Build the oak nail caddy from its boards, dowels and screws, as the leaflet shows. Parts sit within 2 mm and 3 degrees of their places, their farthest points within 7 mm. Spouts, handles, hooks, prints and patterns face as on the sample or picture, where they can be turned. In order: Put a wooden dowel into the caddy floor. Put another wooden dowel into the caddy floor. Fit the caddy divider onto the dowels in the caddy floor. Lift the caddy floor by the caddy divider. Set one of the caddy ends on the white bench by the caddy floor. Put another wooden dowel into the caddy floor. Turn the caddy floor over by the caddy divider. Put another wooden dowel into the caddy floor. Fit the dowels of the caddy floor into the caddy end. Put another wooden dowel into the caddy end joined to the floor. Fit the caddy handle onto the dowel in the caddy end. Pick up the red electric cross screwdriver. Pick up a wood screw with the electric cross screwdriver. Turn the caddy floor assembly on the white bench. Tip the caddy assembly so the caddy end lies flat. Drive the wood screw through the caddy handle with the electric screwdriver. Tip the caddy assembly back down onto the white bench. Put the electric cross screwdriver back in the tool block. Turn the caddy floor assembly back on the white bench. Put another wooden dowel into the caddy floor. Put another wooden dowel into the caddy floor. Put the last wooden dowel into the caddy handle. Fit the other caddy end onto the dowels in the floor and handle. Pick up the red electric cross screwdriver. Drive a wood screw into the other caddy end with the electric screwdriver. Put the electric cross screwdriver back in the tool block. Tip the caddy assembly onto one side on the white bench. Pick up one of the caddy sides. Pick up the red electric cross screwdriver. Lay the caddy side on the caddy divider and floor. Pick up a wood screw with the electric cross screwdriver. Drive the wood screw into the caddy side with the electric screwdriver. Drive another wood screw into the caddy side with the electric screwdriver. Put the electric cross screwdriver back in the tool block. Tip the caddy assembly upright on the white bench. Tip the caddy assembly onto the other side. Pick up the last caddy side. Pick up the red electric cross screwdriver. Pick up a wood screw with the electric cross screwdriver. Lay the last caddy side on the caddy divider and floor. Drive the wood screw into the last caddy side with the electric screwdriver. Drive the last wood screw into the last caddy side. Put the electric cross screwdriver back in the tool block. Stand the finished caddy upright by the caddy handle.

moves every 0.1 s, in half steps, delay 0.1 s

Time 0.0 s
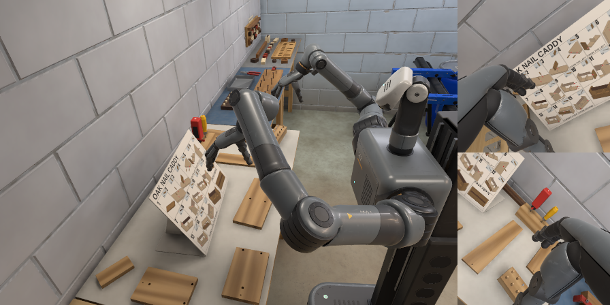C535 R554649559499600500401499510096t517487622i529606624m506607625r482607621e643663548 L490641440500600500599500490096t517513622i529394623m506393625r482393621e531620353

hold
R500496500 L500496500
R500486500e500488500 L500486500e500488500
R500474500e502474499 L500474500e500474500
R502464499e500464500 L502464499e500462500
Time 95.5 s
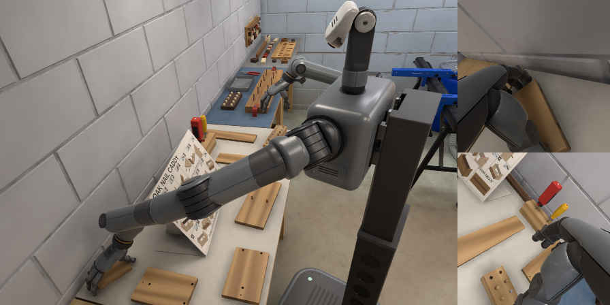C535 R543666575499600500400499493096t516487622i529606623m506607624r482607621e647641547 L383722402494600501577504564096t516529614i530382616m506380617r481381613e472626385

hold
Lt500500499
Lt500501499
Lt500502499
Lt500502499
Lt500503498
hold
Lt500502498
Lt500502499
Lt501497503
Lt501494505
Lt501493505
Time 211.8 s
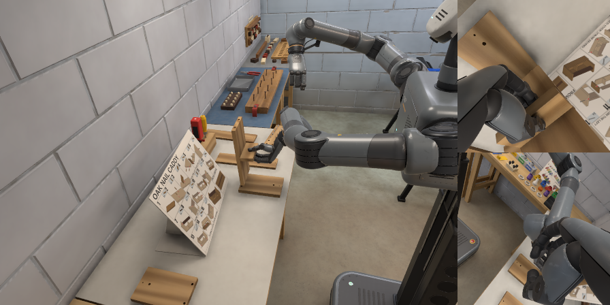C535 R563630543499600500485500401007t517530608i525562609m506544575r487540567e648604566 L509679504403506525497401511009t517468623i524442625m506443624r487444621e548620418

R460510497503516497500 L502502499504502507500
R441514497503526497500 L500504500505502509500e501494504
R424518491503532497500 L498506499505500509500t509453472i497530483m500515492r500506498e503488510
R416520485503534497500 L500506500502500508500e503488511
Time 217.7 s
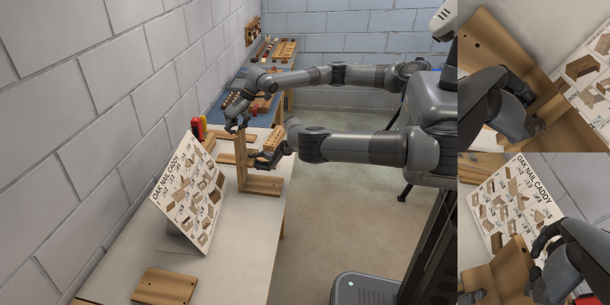C535 R496654507498600500408498461004t518532602i525562609m506544569r487540561e601620548 L509687503404498527505400508009t517468623i524442624m506443624r487445621e550620422

R498540501m500500497r500500497
R498542501
R499544498
R499546498m500500497r500501498
hold
R498546499 L501500502
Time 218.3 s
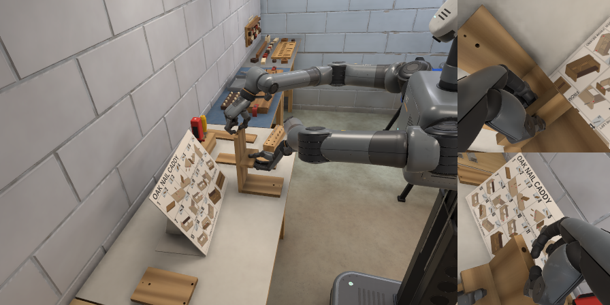C535 R496654507498600500408498461004t518533602i525562609m506544566r487541558e602620548 L509687503404498527505400508009t517468623i524442625m506443624r487445621e550620422

Rm500501499r500502499
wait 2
R498540499 L501502502t503473490i499516494m500507497r500502499
R498534499 L501500502t500499500i500501500m500501500r500501500
R498520499 L500500500t500501500i500499500m500499500r500499500
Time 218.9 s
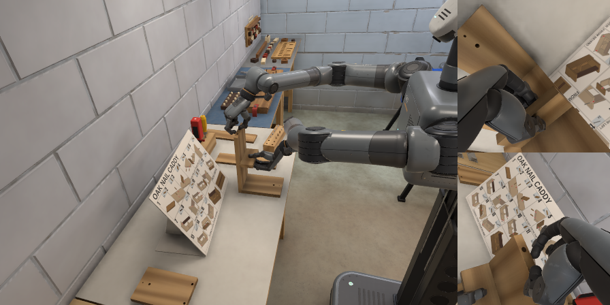C535 R496654507498600500408498461004t518533602i525562609m506545563r486543556e601620548 L509687503404498527505400508011t517469624i525441625m506443625r487444621e550620422

R498502499 L499498498t500501500i500499500m500499500r500498500
R498478501 L498498501t500501499i500499499m500498499r500498500
R496458507500502500500m500500501r500500501 Lt500502499i500498499m500498499r500497500
R492444528501510502500t499498502i500504501m500499507r500498507 L504498499t500506499i501492499m500491499r499490500
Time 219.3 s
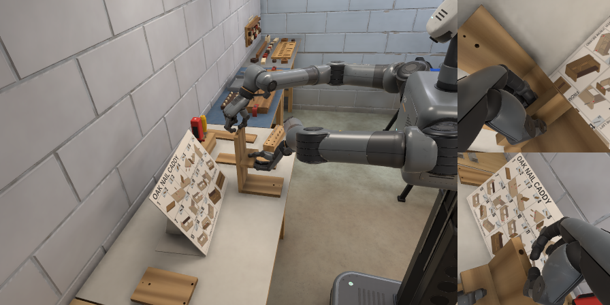C535 R495649508500600500408500461003t518532606i525558607m506545563r486543556e601618548 L508687503404498527505400508015t517472623i525439624m506440624r486442621e549620422

R487450548501516502500 L508498498t500511500i501484500m500487501r499490499
R478464567500522500500m500500506e499474502 L514500498t500511500m500486500r499486500e502488506
R471480584500528500500m500500506r500499505 L522502496t500507500i501492500m500491500r499489500e503480510
R469484591500532500500r500499504 L536504489i500498500m500495500e500476506
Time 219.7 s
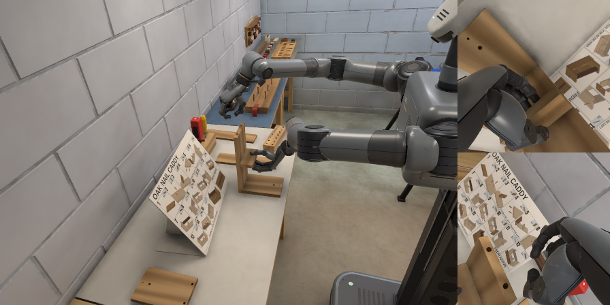C535 R491641522499600500403499477006t517530608i525563609m506544572r487541564e600612548 L512687503404498528505400508041t517482623i526424624m506426624r485427621e550617423

R473486592500532500500 L546502480501498498500e499484502
R489488589501532502500 L548498471505496494500
R505488586501532502500 L540492461505492490500
R528496586502532499500 L526490448507486483500t500499500
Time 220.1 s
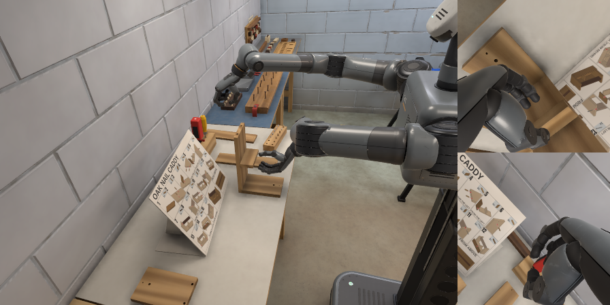C535 R488638542499600499400499501007t517530608i525563609m506544575r487540567e600610548 L521687497403501525500400506043t517483623i526424624m506424624r485424621e548614421

R542498584502532499500 L508486443512482476500
R550500583500532500500 L498484438513480473500
R552500583500532500500 L496484437512478471500
R553510574500532500500 L493482435512478471500
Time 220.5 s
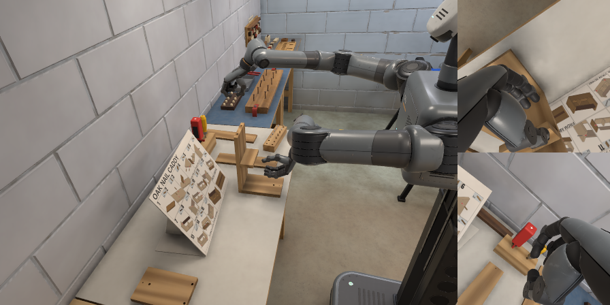C535 R498638561499600499403499526007t517530608i525563609m506544575r487540567e611611556 L522684483403519512481402495042t517482623i526424624m506424624r485424621e543611406

R554524563500530500500e550502529 L491482436515480473500
R552542549502530499500e549506525 L491484434515480473500
R552560535502532499500e548514521 L491482436513480473500
R554574526500532500500e551518518 L493484435512478471500e502502416
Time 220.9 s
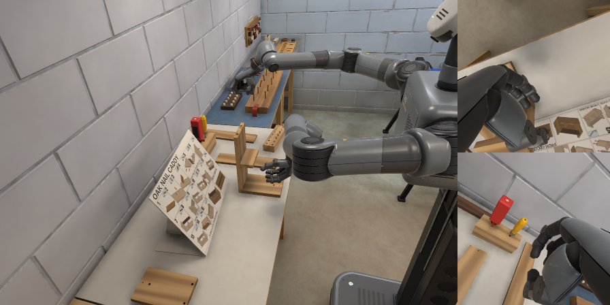C535 R508645571499600500411499545007t517530608i525563609m506544575r487540567e619611560 L521681470407536502464408483042t517482623i526424624m506424624r485424621e541609392

R552578522500532500500 L491484436512478471500e509500418
R554582521499532498500 L491484436513480473500
R554582519499532498500 L491482436513480473500
R554582519500532500500 L491484434513480473500
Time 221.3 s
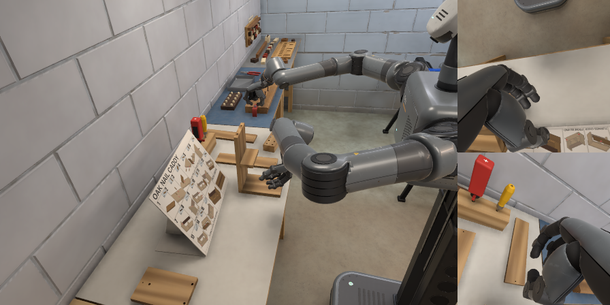C535 R521665577499600500427499568007t517530608i525563609m506544575r487540567e632617564 L520678454419558492448422465042t517482623i526424624m506424624r485424621e544608369

R554582519500532500500 L491484434513480473500
R554582519500532500500 L491484436512480471500
R554582519500532500500 L491484434512480471500
R554582519499532498500e523518499 L489486434513480473500
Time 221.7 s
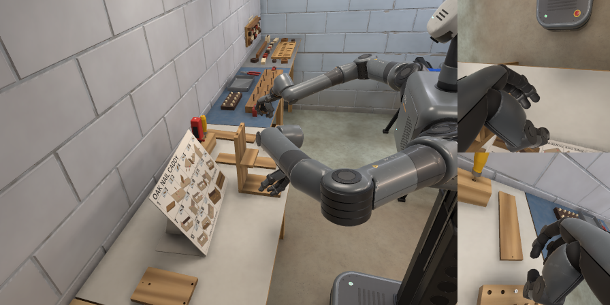C535 R531680581499600500443499582007t517530608i525563609m506544575r487540567e637621564 L519675441433573488440436452042t517482623i526424624m506424624r485424621e549607357

R551580518499530498500 L489486434513480473500
R545578518500528500500 L490486432512480471500
R538574514500522500500 L490486432512480471500
R526562509500514500500 L491486434513480473500
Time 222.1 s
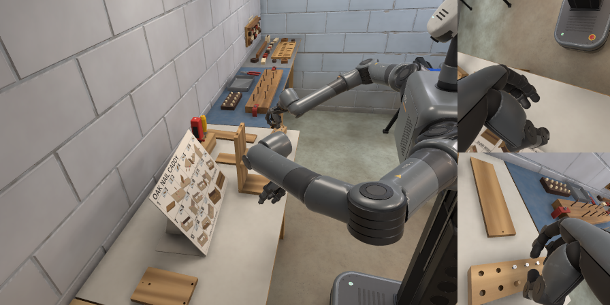C535 R542698585499600500462500593007t517530608i525563609m506544575r487540567e641627564 L517672426452587487437455437042t517482623i526424624m506424624r485424621e557605344

R514550506502508499500 L491486434513480473500
R507534502 L490486432512480471500
R502518499500502500500 L490486432512480471500
L490488432512478471500
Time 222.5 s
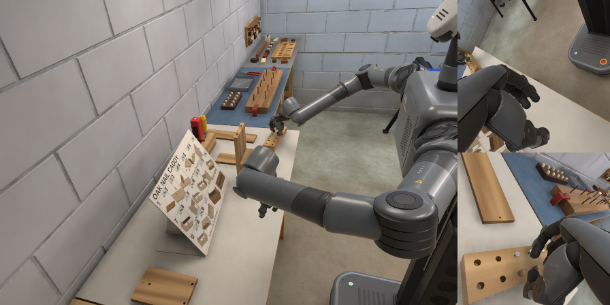C535 R545708586499600500468500595007t517530608i525563609m506544575r487540567e641632563 L516669412473596491440476424042t517482623i526424624m506424624r485424621e565603336

L490488432513480473500
L490488438512482476500
R501500502 L493490448510484478500
L495494464506490484500
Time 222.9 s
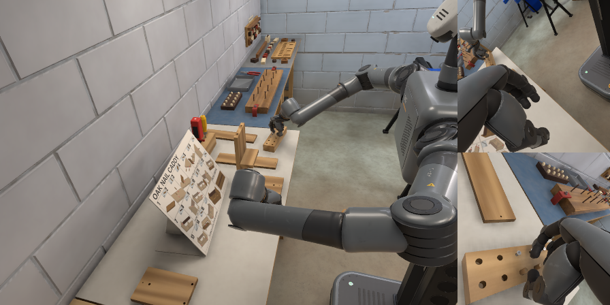C535 R545708586499600500468500595007t517530608i525563609m506544575r487540567e641632562 L514666398493600498449495414042t517482623i526424624m506424624r485424621e571602331

L498498480503494491500
R500500500 L500500492
hold
hold
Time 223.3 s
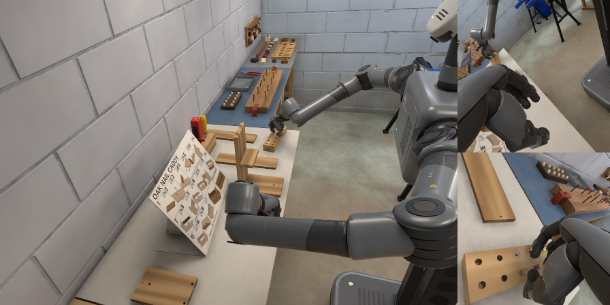C535 R545708586499600500468500595007t517530608i525563609m506544575r487540567e641632562 L514666394499600501453500412042t517482623i526424624m506424624r485424621e572602330

R500502500
R499506498
R501512496
R503516495
R501516496
